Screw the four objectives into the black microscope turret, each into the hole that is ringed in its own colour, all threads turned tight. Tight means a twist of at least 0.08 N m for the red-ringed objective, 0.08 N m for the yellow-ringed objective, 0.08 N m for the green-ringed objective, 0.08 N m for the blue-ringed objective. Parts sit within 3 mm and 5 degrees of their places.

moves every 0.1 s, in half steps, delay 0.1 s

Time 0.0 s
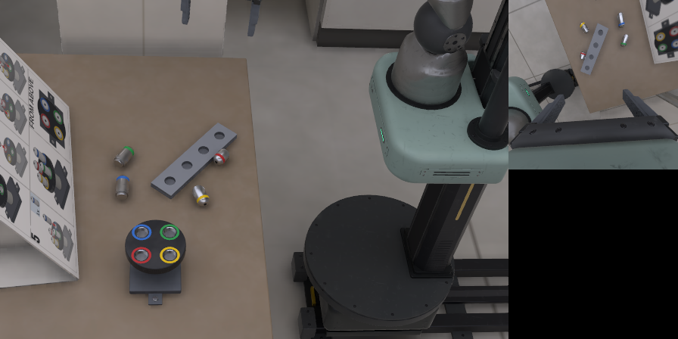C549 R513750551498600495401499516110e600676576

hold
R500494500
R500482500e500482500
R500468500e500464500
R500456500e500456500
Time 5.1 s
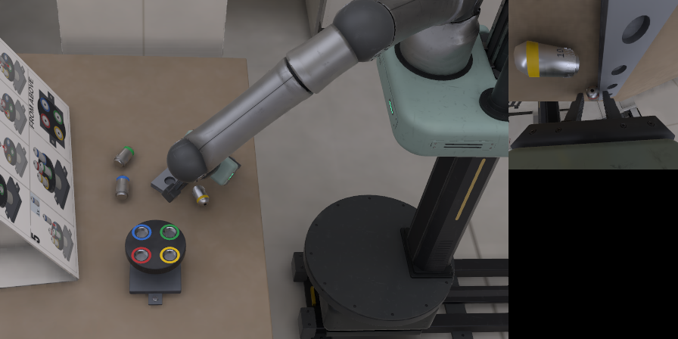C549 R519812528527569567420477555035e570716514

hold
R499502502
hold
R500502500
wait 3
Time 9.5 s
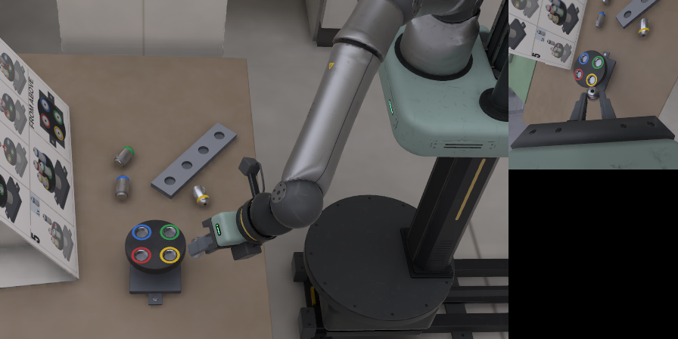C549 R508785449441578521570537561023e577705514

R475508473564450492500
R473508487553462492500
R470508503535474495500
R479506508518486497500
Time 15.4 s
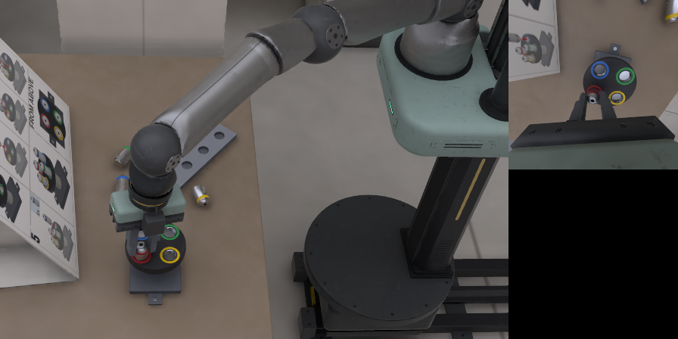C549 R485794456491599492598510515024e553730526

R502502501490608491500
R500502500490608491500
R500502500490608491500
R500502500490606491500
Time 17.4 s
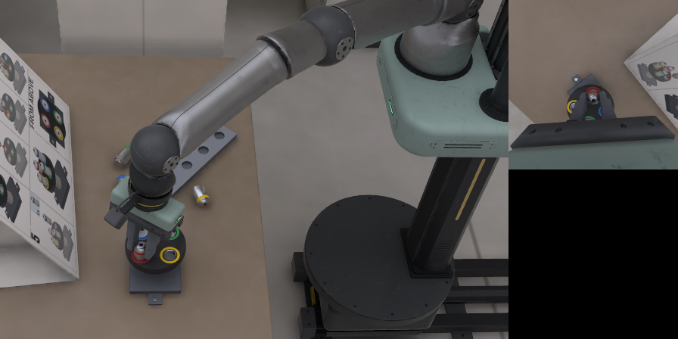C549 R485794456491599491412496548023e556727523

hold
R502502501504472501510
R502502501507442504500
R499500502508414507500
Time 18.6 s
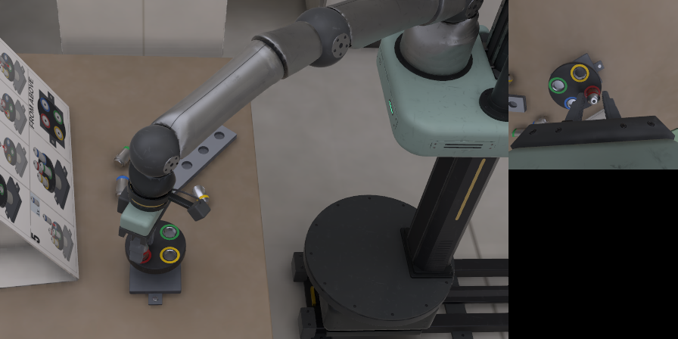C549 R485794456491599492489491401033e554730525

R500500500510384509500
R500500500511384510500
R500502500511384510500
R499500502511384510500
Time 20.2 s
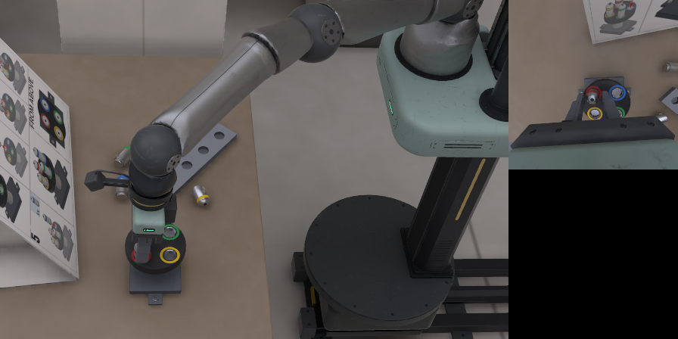C549 R485794456491599492471505596033e552730527

R500500500501476503500
R500500500500496500500
hold
hold
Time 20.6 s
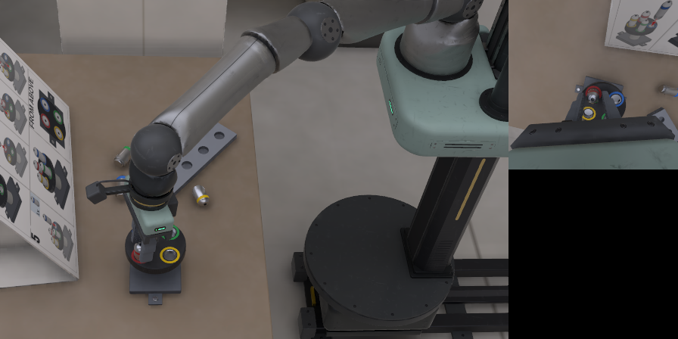C549 R485794456491599492461504592033e552730528

R500500500497528497483
R498500499496558494500
R498500499492586493500
R498500499490606492500
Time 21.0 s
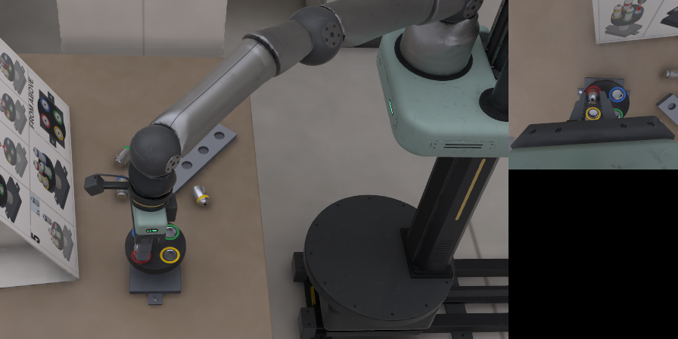C549 R485794456491599492500508600023e553730527

R498500499489614490500e499502504
R498500499489616490492
R497500501488616492500
R497500501488616492500
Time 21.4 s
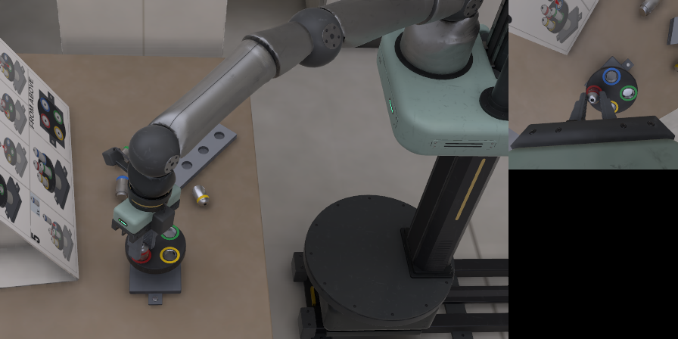C549 R485794456491599492577512563023e553731526

R497500501488618492500
R499500502490616491500
R499500502490616491500
R499502502490616491500
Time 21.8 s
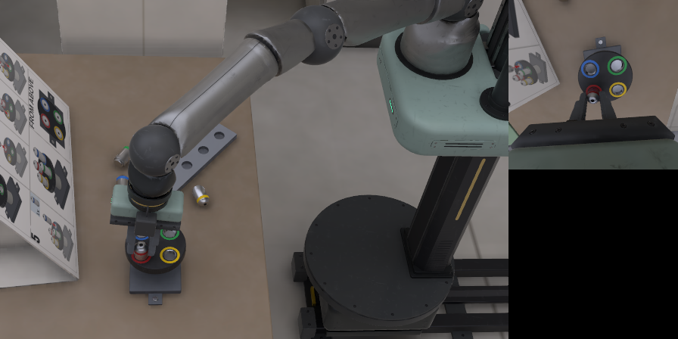C549 R485794456491599492597507479023e553730526

R499502502490616491500
R499502502490616491500
R499500502489616490500
R500500500489616490500
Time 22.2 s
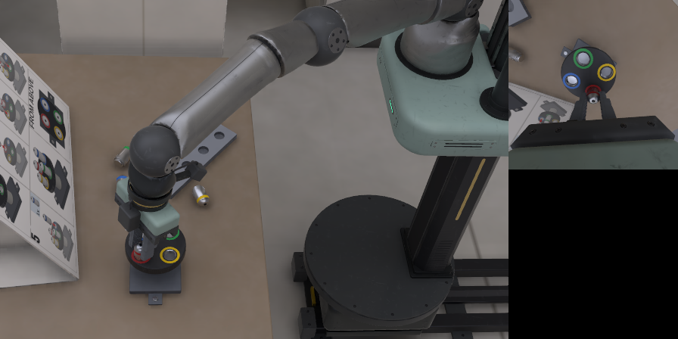C549 R485794456491599492545497411023e554729525

R502500501489618490500
R500500500489616490500
R500500500487616489500
R500500500488616492500
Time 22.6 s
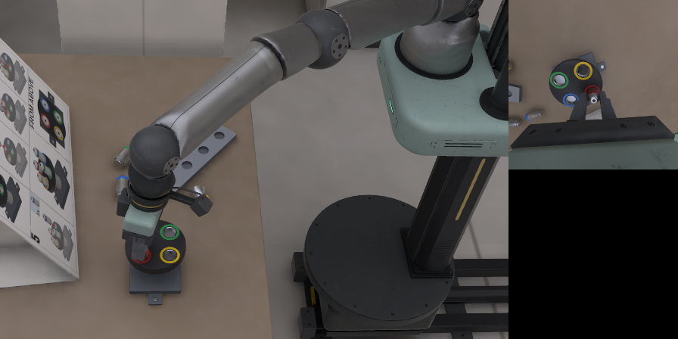C549 R485794456491599493459490409023e555730524

R500500500488616492500
R500500500488618492500
R500500500488616492500
R500500500488616492500
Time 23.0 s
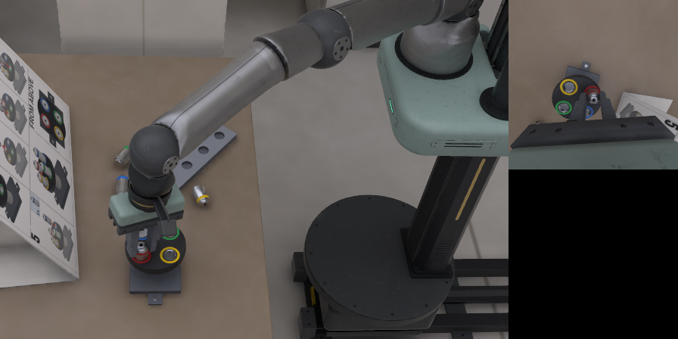C549 R485794456491599492404489475023e556729523

R500500500489616490500e499502502
R500500500490608491500
R500500500494568494500
hold
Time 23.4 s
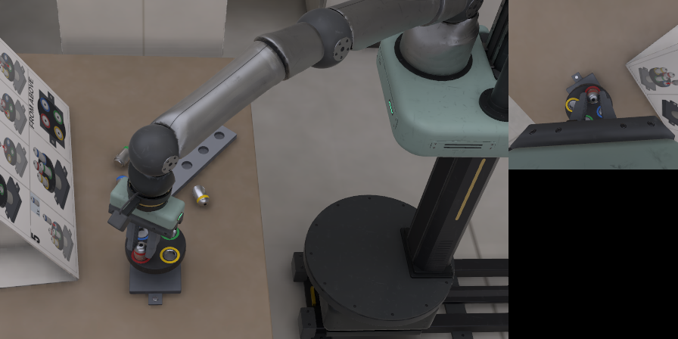C549 R485794456491599492412496547023e556729523

hold
hold
R500500500503474503510
R500500500504442506500
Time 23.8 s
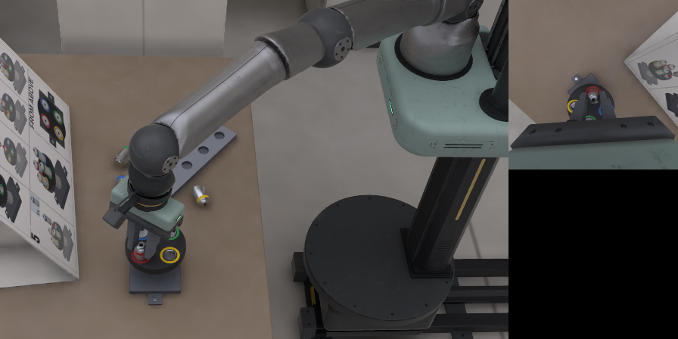C549 R485794456491599492409495541033e556729523

R500500500506414506500
R500500500510394508500
R500500500511386510500
R500500500511384510500
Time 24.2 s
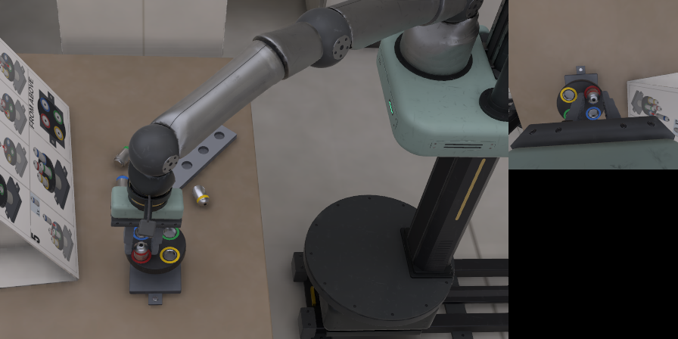C549 R485794456491599492406489467033e555729524

R500500500510384509500
R500502500510384509500
R500500500511384510500
R500498500511384510500
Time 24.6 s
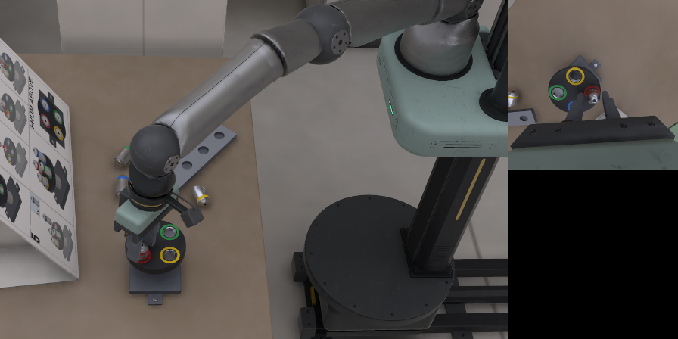C549 R485794456491599492467489406033e555728524

R501500498512384508500
R499500502512384508500
R500502500510384509500
R500500500510384509500
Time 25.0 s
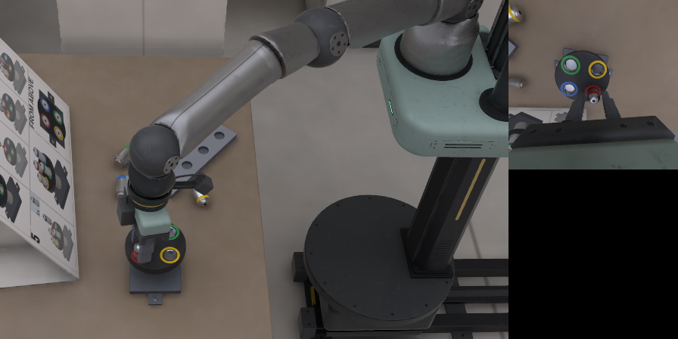C549 R485794456491599492553498415033e554729525

R500500500511384510500
R500502500511384510500
R499500502511384510500
R500498500511384510500
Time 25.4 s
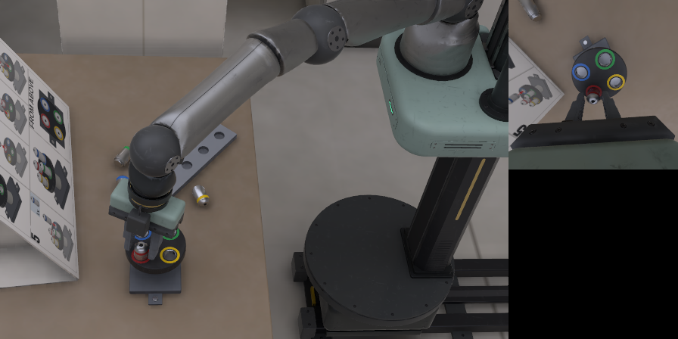C549 R485794456490599492599508487033e553729526

R501500498512384508500
R500500500510384508500
R500500500510384509500e490502511
R500500500509384511500
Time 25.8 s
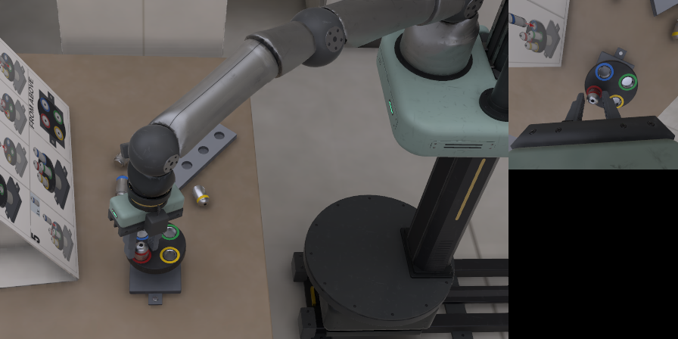C549 R485794456491599492571512569033e553731527

R500500500510384509500
R501500498511384510500
R500502500511384510500
R500500500510392509500
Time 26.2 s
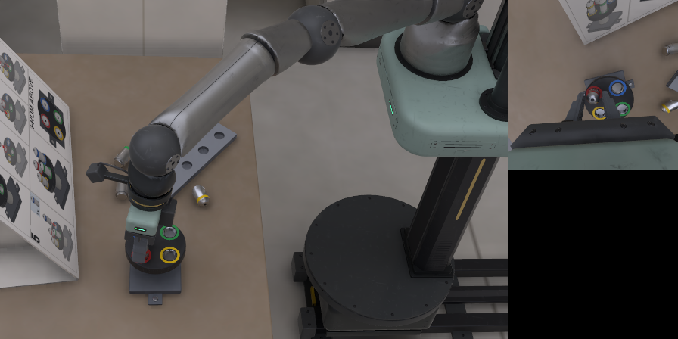C549 R485794456491599492491507599033e552731527

R500500500504434506500
R500500500501478503500
hold
hold
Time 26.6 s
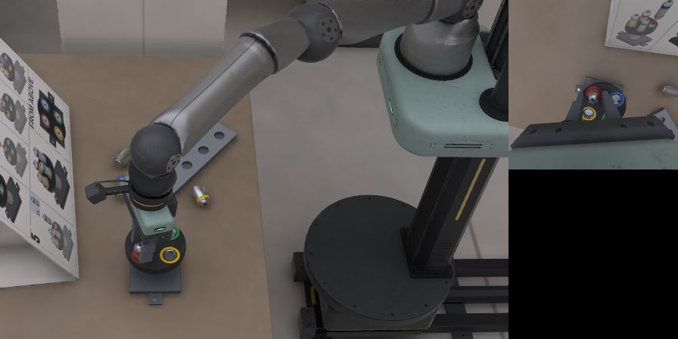C549 R485794456491599491461504592033e551731528

R500500500499528497484
R500500500496558494500
R500500500492584491500
R500500500489606490500
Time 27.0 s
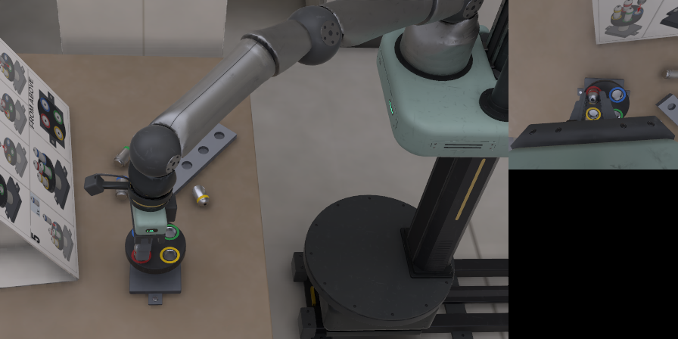C549 R485794456491599492500508600023e552732527

R500500500489614490500
R500500500489616490493
R500500500489618490500
R499500502488616492500
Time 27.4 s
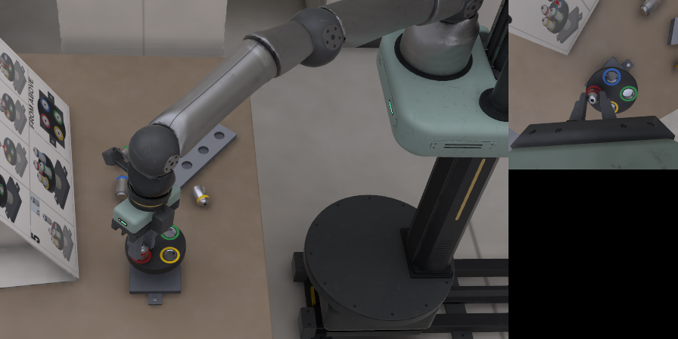C549 R485794456492599492577512562023e553731526

R499500502488616492500
R499500502489618490500
R499500502491616489500
R499500502490616491500
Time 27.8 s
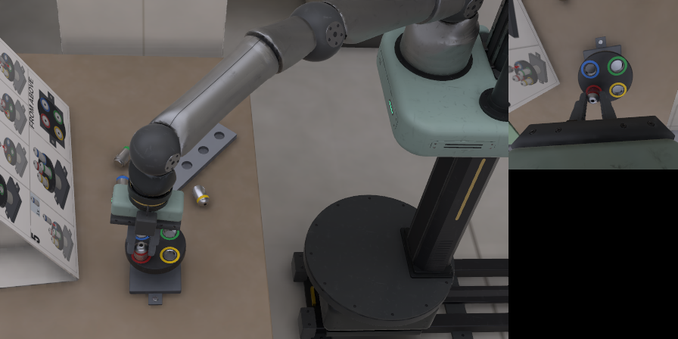C549 R485794456491599491597507479023e553729526

R500500500490616491504
R500500500489616490500
R500500500489616490500e499498504
R499500502489616490500
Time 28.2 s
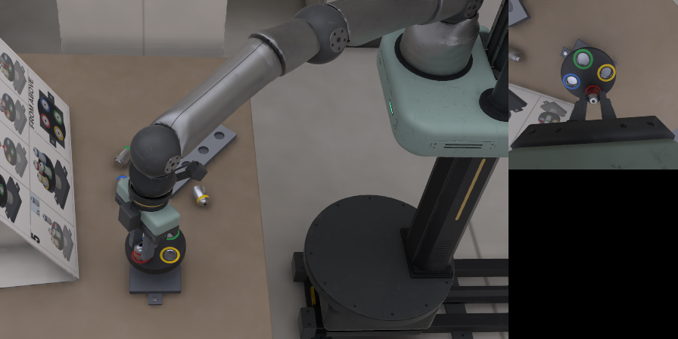C549 R485794456490599492545497411023e554728525

R499500502489616490500
R500498500489616490500
R500498500487616489500
R500498500486616491500
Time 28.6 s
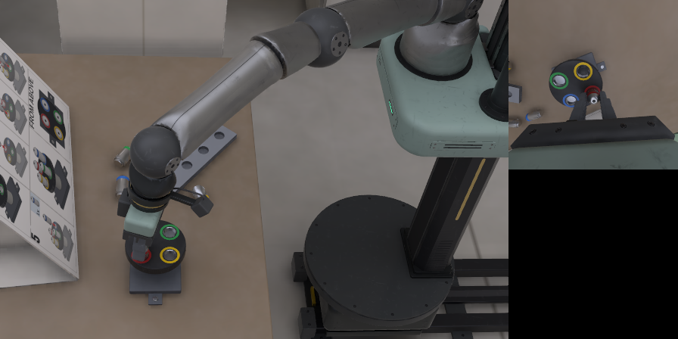C549 R485794456491599493459490409023e555729524

R499498502488616492500
R499498502489616490500
R499498502489616490500
R499498502490616492500
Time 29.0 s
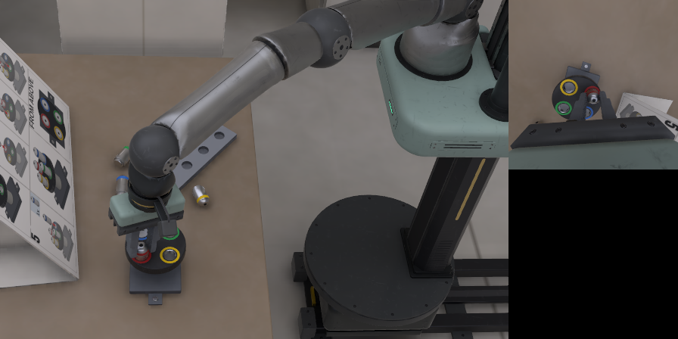C549 R485794456491599492404490475023e556729523

R499498502490616491500
R499500502490610491500
R499500502496568494500
R499498502498524499500
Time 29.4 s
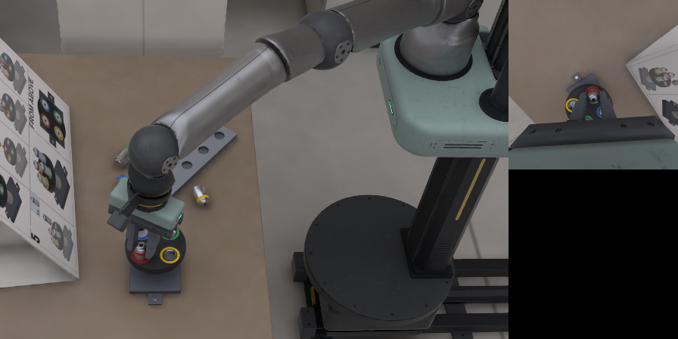C549 R485794456491599492412496547023e556730522

hold
hold
R499498502504472501510
R499498502507440504500
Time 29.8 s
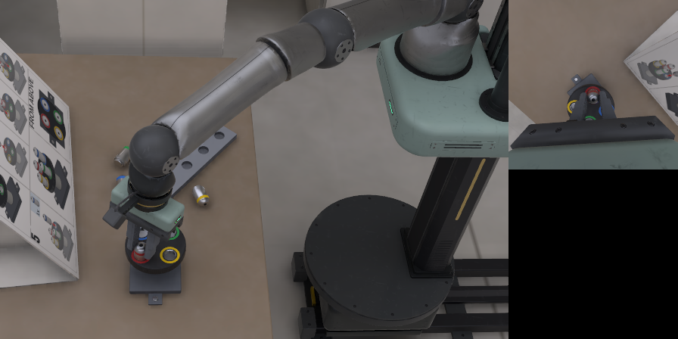C549 R485794456491599492409495541033e556729523

R500500500508414507500
R501502498510394509500
R500502500510386509500
R500500500510384509500
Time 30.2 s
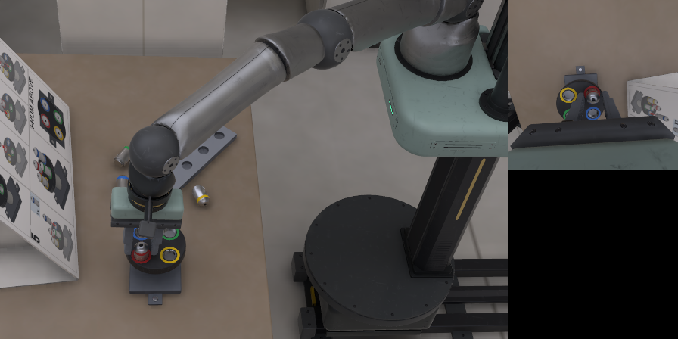C549 R485794456491599492406489467033e556729523

R500498500511384510500
R500498500511384510500
R500500500510384509500e489500509
R500500500510384509500
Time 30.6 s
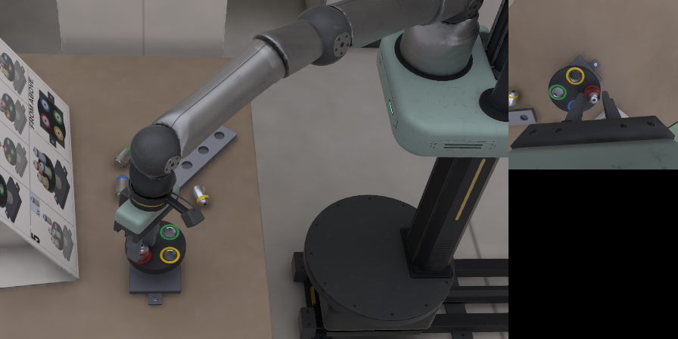C549 R485794456490599492467489406033e555728525

R500500500511384510500
R501500498511384510500
R500502500512384508500
R499500502511384510500
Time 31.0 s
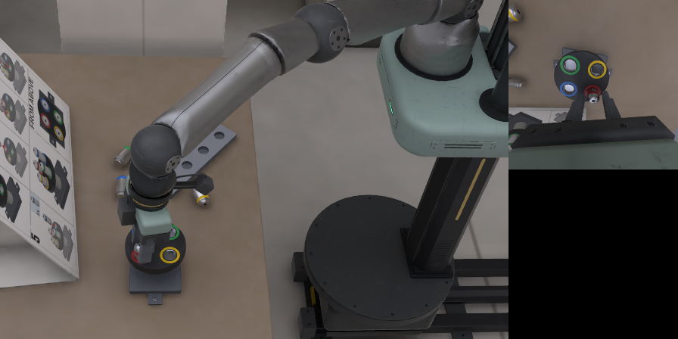C549 R485794456491599492553498415033e554729525

R502500501510384509500
R500498500510384509500
R501500498511384510500
R500502500511384510500
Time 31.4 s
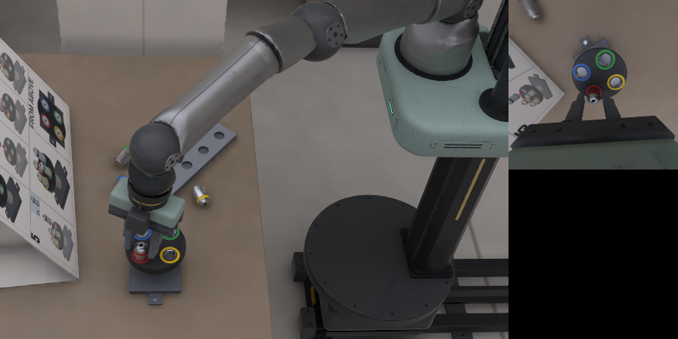C549 R485794456491599491599508488033e553729526

R500500500511384510500
R500500500511384510500
R500500500511386510500
R500500500510384509500
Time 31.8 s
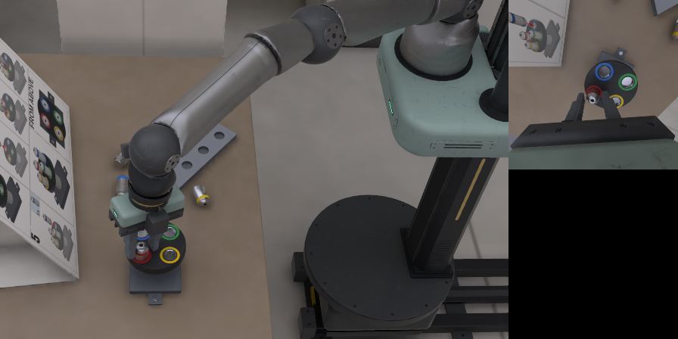C549 R485794456491599492571512569033e553730526

R500500500510384509500
R500500500511384510500
R500500500511384510500
R500500500510392508500
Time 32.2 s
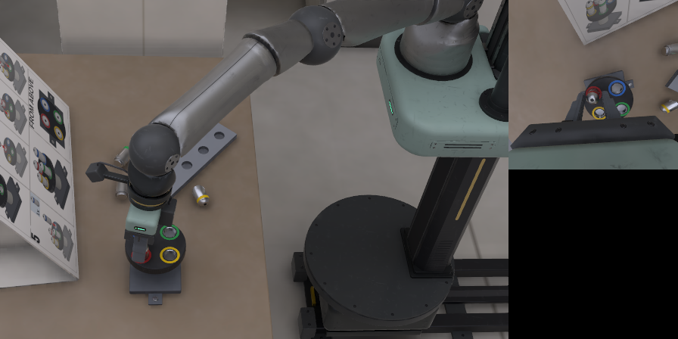C549 R485794456491599492490507599033e552731527

R499500502507434504500
R501502498501478503500
hold
R499498502500500500500
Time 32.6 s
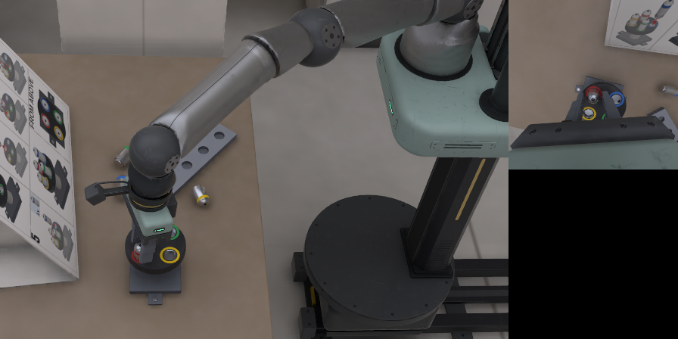C549 R485794456491599492462504592033e552731527

R500500500
hold
hold
R500500500496528499483
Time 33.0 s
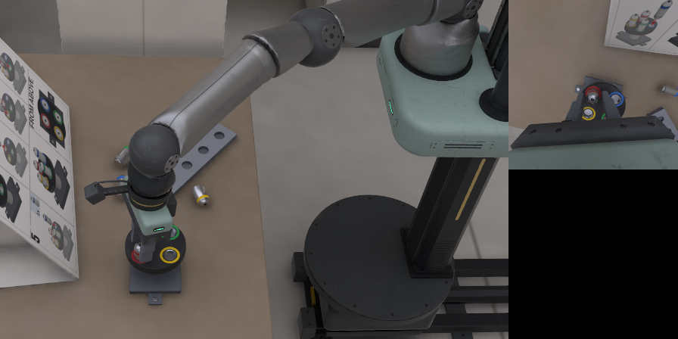C549 R485794456491599492462504592033e552732526

R500500500495558496500
R500500500492584493500
R500500500490606491500e499504504
R500500500489614490500
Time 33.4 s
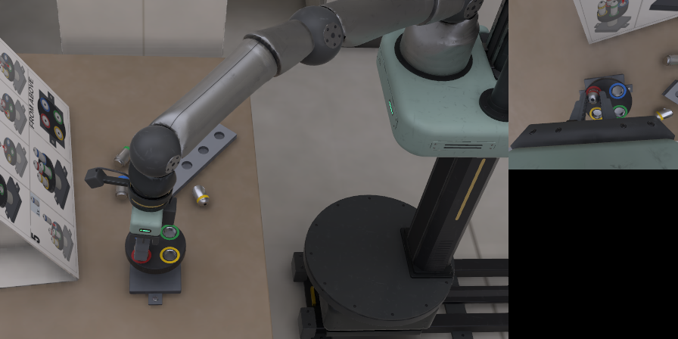C549 R485794456491599493521509597023e552731526

R500500500488616492492
R500500500488616492500
R500500500488616492500
R500500500489616490500
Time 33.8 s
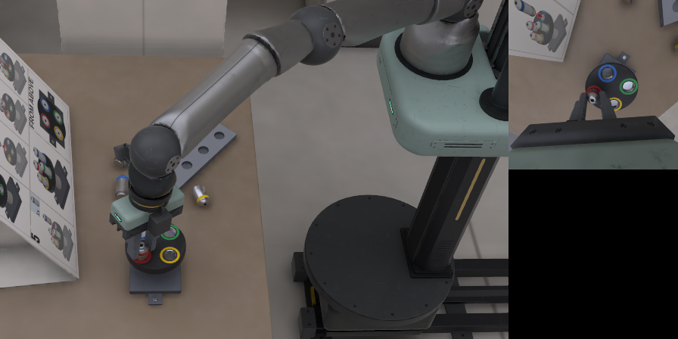C549 R485794456491599492589512544023e553730526

R500500500489616490500
R499500502489616490500
R499500502490616491500
R500500500490616491500
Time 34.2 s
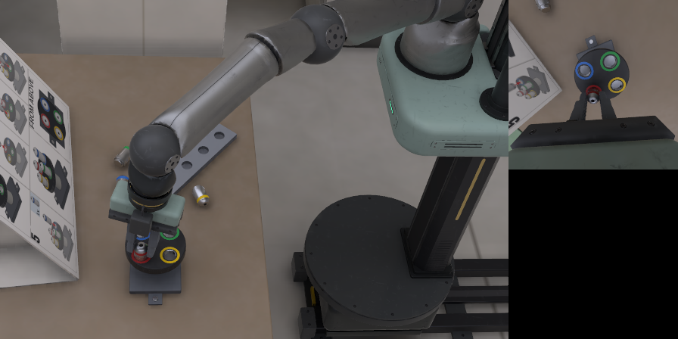C549 R485794456491599492591505458023e553730526

R500500500490618491500
R500500500489616490500
R500500500489616490500
R500500500489616490500
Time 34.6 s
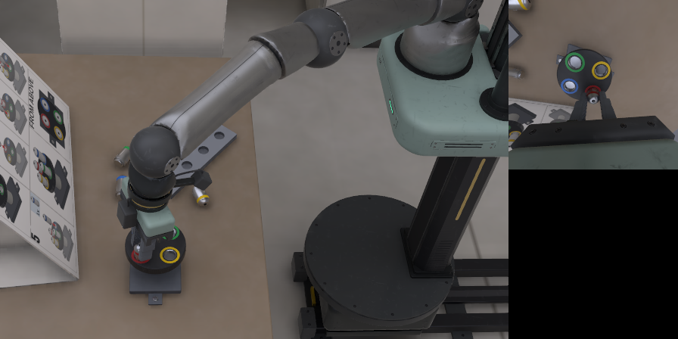C549 R485794456491599493524495403023e555730524

R500500500487616489500
R500500500486616491500
R500500500488616492500
R500500500488616492500
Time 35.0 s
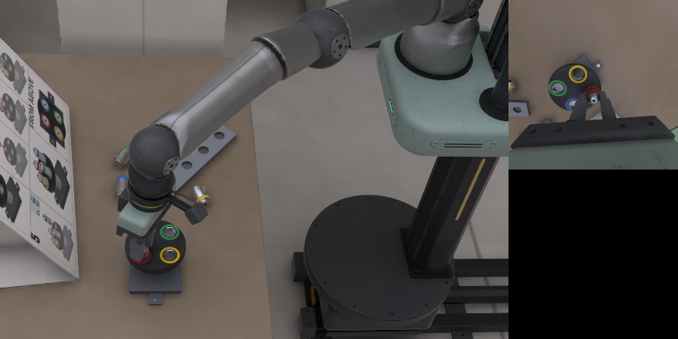C549 R485794456491599493440489421023e555730523

R500500500486616491500
R500500500488616492500
R500500500489616490500
R500500500489616490500e499500502
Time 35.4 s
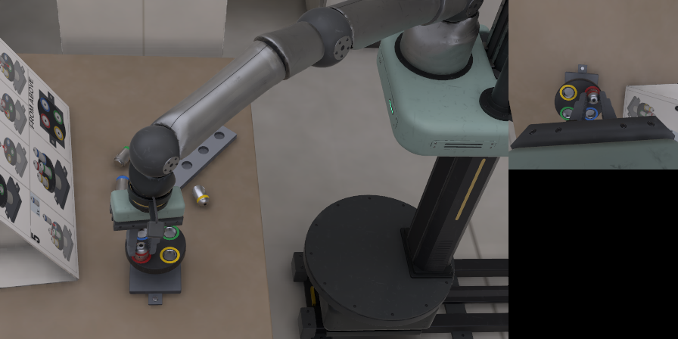C549 R485794456491599492400491497023e556728523

R500500500490608491500
R500500500494568494500
R500500500498524499500
hold
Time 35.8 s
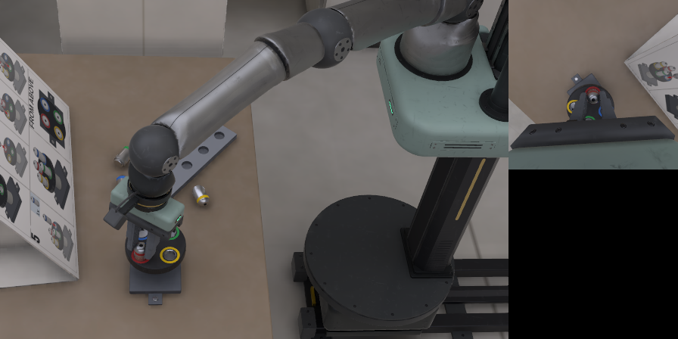C549 R485794456491599492412496548023e556728523

R500500500500500500500
R500500500500496500510
R500500500503472503500
R500500500504444506500
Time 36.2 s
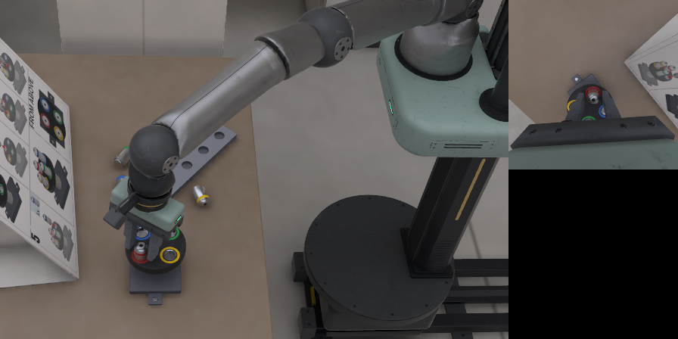C549 R485794456491599492408495540033e556728523

R500500500508416507500
R500500500510396508500
R500502500510386509500
R500500500510384509500
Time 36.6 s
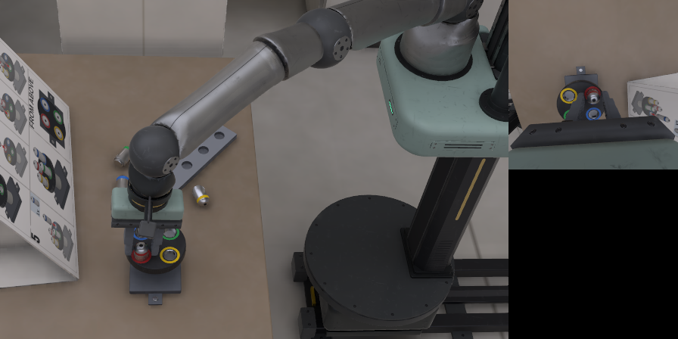C549 R485794456491599492406489467033e555729524

R500498500511384510500
R500502500511384510500
R499500502511384510500
R499500502511384510500
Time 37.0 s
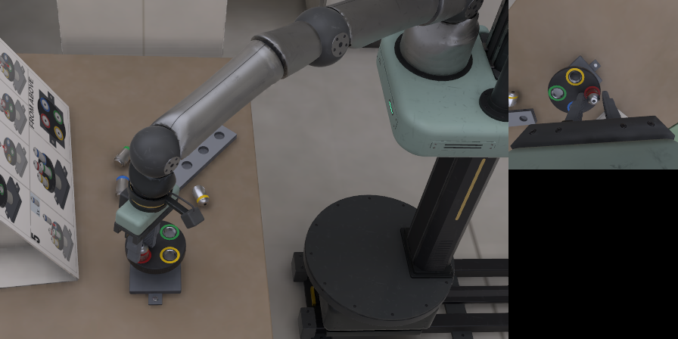C549 R485794456491599492467489406033e555729524

R503500499512384508500
R500500500510384508500
R500502500510384509500
R500500500511384510500
